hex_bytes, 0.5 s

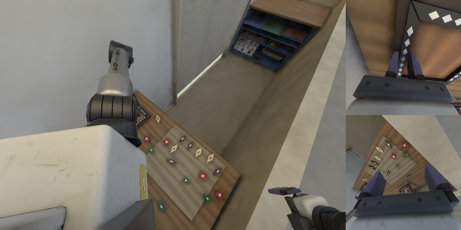R 328 423 -92, 0 100 0, 16 0 -99, 94. L -394 813 486, 0 100 0, 73 0 -69, 24. Base. Camera 1668, 0 88 47, 100 0 0

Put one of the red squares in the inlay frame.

800800800800800800000836A9A6DC800800800644800800800
